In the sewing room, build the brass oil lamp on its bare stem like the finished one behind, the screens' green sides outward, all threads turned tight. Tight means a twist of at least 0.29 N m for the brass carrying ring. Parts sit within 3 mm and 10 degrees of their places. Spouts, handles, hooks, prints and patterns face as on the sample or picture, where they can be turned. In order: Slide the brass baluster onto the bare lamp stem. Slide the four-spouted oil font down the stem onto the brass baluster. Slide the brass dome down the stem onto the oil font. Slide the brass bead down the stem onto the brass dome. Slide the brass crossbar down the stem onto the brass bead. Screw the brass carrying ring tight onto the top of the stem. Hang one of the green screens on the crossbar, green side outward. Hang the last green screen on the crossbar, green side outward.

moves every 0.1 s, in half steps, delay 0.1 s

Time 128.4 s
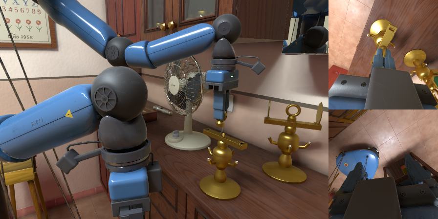C514 R488574320508599494515493401094e410539345 L538546396501600500567500574007e464501425

L509512489498500500500
L502514496
L500514500
L500512500
L500508500
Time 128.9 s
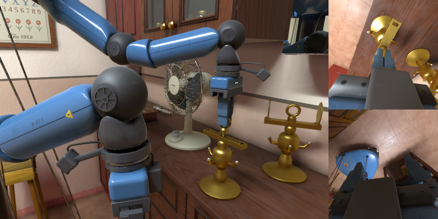C514 R488574320508599494515493401094e410539345 L540550393501600499567500574007e466498424

L500504500
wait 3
L500502500
L500504500
hold
hold
L500504500498546498500
L500504500500592498500
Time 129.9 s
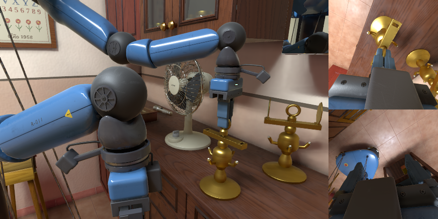C514 R488574320508599494515493401094e410539345 L540551393500600499567500574007e466498424

L500504500498606498500
L500504500498608498500
L500504500498610498500
L500504500498610498500
L500504500500610500500
